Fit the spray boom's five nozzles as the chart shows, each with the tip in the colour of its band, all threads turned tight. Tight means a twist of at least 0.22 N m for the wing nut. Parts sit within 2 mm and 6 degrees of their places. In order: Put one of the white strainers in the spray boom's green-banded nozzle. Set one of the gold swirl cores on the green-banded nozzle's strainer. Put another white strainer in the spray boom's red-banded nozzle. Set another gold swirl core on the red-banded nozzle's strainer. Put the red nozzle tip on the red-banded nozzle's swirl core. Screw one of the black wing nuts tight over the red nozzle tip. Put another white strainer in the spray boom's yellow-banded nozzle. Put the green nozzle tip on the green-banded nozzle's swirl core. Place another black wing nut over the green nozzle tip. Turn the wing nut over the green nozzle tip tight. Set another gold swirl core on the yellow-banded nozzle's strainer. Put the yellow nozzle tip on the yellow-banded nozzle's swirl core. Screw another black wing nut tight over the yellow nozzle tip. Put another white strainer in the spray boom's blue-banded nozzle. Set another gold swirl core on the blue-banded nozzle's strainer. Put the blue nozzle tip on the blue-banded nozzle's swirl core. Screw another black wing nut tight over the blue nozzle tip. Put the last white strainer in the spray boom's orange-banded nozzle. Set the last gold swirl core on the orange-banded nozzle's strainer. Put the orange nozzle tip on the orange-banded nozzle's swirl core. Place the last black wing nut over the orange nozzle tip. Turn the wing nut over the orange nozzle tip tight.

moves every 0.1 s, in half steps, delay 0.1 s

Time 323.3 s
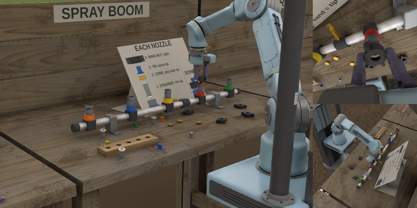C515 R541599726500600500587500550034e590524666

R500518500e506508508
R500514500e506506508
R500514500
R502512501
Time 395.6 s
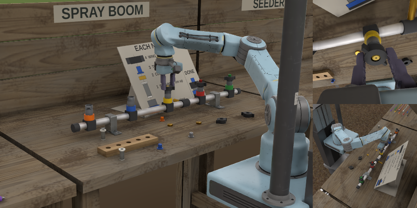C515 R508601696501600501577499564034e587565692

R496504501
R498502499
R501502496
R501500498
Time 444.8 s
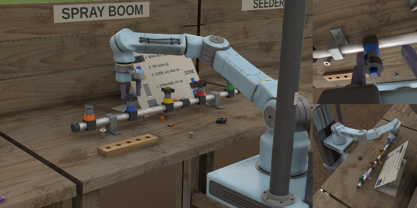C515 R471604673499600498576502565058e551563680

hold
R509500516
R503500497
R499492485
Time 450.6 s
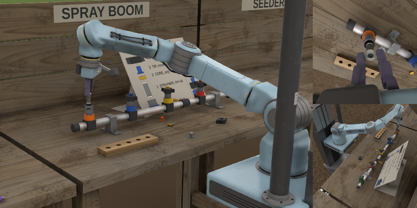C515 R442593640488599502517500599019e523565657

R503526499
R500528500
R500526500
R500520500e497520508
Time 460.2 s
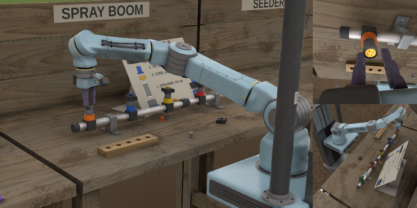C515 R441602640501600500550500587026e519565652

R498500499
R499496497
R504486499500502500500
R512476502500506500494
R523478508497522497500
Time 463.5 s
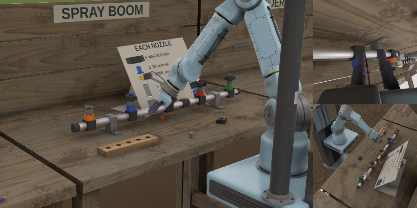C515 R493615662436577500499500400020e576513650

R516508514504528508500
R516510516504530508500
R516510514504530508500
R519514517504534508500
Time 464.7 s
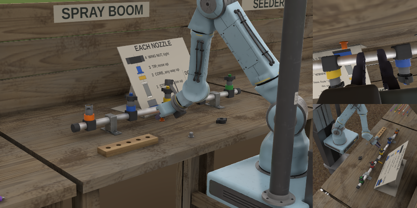C515 R504623673443563553432500426020e542515618

R507508515505524504500e422552415
R507508522507530505500e411574399
R505508527509534505500e408596389
R503506529507528505500e426594408
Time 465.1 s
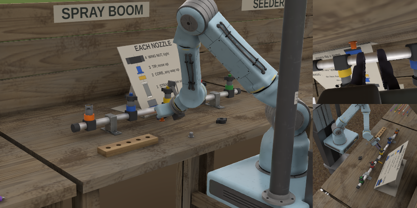C515 R506625677454559566418500443020e525526600

R501506526505516504500e456562457
R503506522502508501500e479532495
hold
R501502503
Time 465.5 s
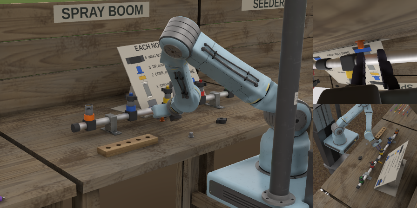C515 R507626683463556574411500455020e514539588

hold
hold
R499502502
R501506504
R500508506e489516500
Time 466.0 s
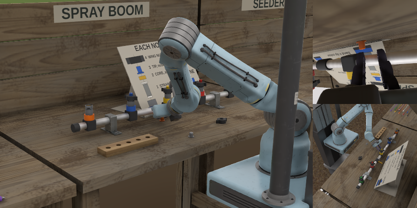C515 R507627683463556574411500455020e514540589

R500508506e486520497
R500508506e487520500
R501508509e489518502
R499506510e490516503
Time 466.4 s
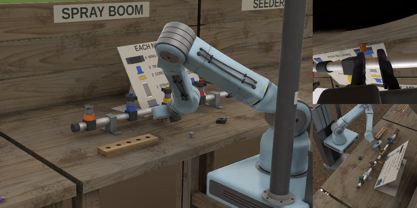C515 R507628685463556574411500455020e511543589

R499504510e492514504
R500502511e494512504
R502502511e494510506
R502500511e495508509
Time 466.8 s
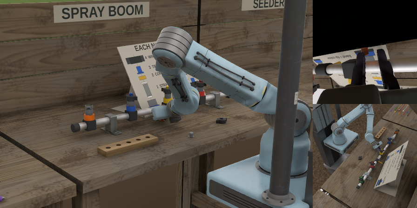C515 R507629687463556574410500455020e510546589

R500502511e495508507
R499502510e495510507
R497502509e494512504
R497500509e494514500
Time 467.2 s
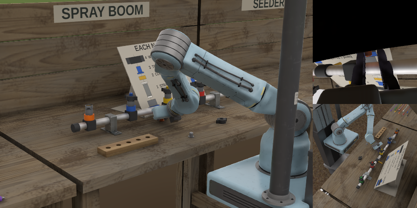C515 R507630689463556574410500455020e509548591

hold
R497500501
hold
hold
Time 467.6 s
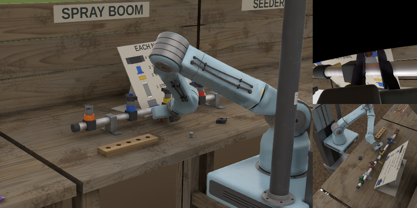C515 R506630691463556574410500455020e508550591

hold
R500500500500500500489
hold
hold
hold
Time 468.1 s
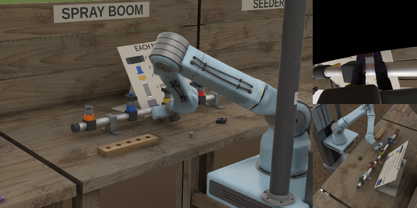C515 R506630691463556574410500455012e508550591

hold
hold
R500500500500500500490
hold
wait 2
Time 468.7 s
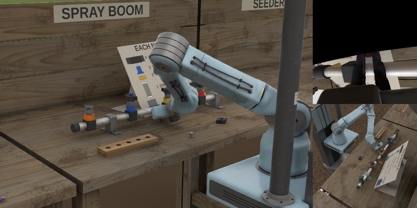C515 R506630691463556574410500455012e508550591

R501500496
R500496483e498508476
R497492465e497516448
R494486439500498500500e501524413
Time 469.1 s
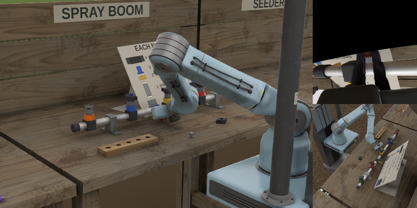C515 R506630689463556574411500455012e508550589

R488480419500494500500e509526389
R469472413502488501500e525504392
R450464414500482500500e538492399
R435458424500480500500e546474419
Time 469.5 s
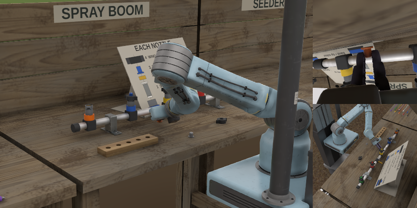C515 R503626674459556572413500451012e510554568

R426456432500478500500
R419454440500476500500
R416454443500476500500
R413454446500476500500
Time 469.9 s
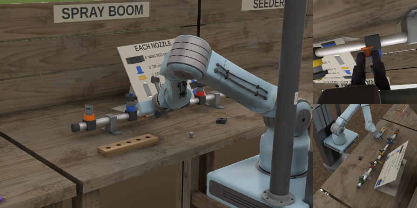C515 R487616659448556565422500437012e520546555

R414454451500474500500
R413454452500474500500
R410454454500476500500
R410456456500478500500
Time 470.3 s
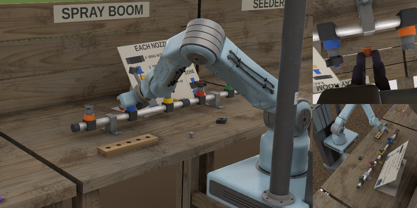C515 R468606648437556554435500424012e528536555

R412460461500480500500
R422466468500482500500
R433474474500486500500
R455488490
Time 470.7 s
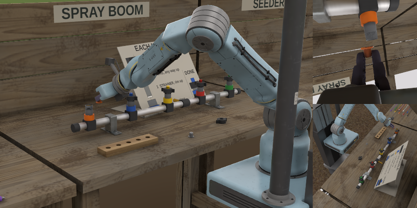C515 R449597639430556544447500415012e531528561

R472496501
R488500504
R497502501500498500500
hold
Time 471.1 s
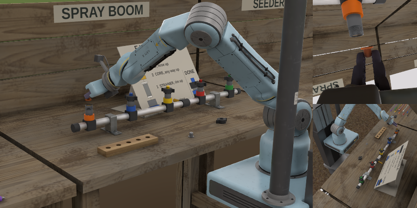C515 R442595638428556542449500414012e530528566

hold
R500504506
R501508515
R500510517
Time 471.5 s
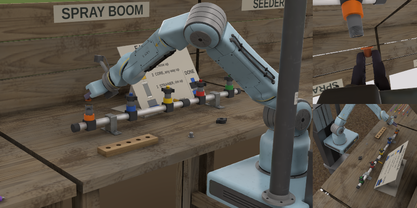C515 R442596639428556542450500413012e529528566

R502508513
R502508507
R501508504
R499510502
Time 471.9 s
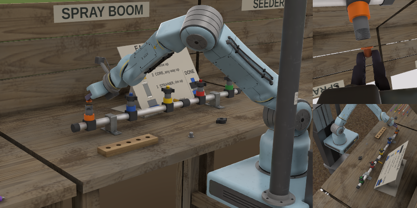C515 R443597641428556542450500413012e527530566

R499510502
R500508500
hold
R500502500
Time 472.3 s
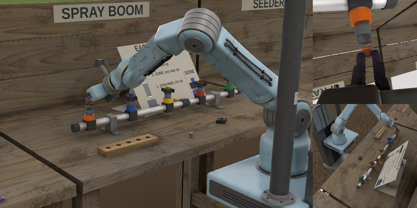C515 R442600642428556542450500413012e526531566

hold
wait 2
R499502502
R497502503
R497504503
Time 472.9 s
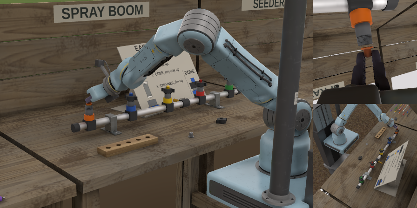C515 R442600642428556542450500413012e526532566

R499506504
R499506502
R500504500
R501504498
